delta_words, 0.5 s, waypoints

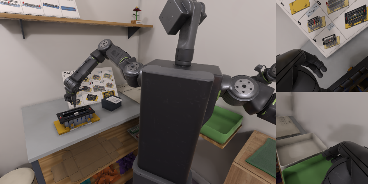R 532 271 682, -51 85 10, 23 2 97, 81, tips 13 -10 103, 18 89 104, 3 90 105, -11 90 102, -24 88 86. L -423 471 841, 0 100 -3, 63 -2 -78, 34, tips 12 -16 106, 20 -65 106, 6 -60 106, -9 -34 57, -18 -32 51. Base. Camera 578, 1 40 92, 100 -4 0

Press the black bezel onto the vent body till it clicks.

R right 0 tipaway 0t500500500i500500500r500500500 L right 0 open 47t499547483i497455484m497450485r498425532l491428519 B500500500
